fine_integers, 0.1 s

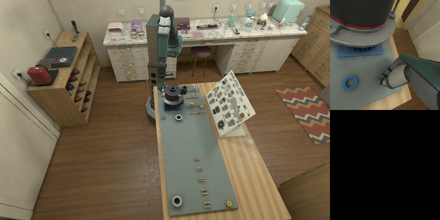R 92 -441 911, 32 31 -90, -42 -80 -42, 0, tips 15 39 125, 17 53 126, 7 44 66. Base. Camera 317 -1447 1921, -14 61 -78, 98 21 0
9214,-44063,91109,-26405,6927,-3290,0,1516,3939,12463,1676,5290,12606,658,4401,6648,0,0,0

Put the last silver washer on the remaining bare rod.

9211,-44058,91152,-26423,6965,-3276,0,1611,4531,12264,1773,4680,12413,656,4401,6637,0,0,-3
